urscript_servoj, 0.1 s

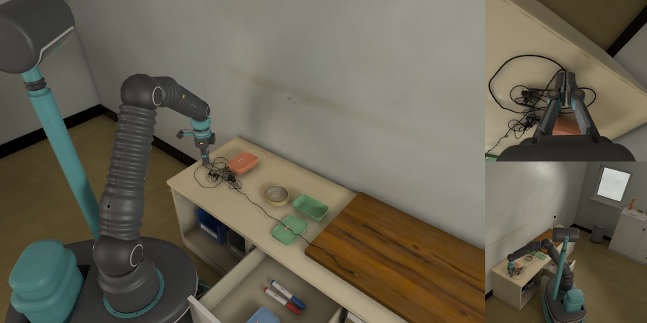R joints -70 33 98 0 49 81, 254 541 423, 0 0 -100, 18 98 0, 2. Torso joints 89. Camera 399 -596 1282, 0 79 -61, 100 -4 -4
servoj([-1.2261, 0.5712, 1.7145, -0.0022, 0.8574, 1.4055])
rq_move(251)
set_torso([0.089])

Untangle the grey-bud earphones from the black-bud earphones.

rq_move(214)
